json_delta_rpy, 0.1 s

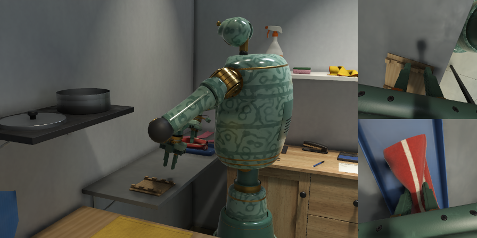R 424 -326 48, -1 37 -93, -2 93 37, 22. L 310 188 82, 21 0 -98, -98 0 -21, 29. Base. Camera -454 1641 652, 43 -88 -21, -90 -44 0

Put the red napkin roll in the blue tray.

{"right": {"position": {"x": 0.1, "y": -3.6, "z": -3.1}, "rotation": {"roll": -0.9, "pitch": 0.0, "yaw": 0.0}, "grip": 0.12}}
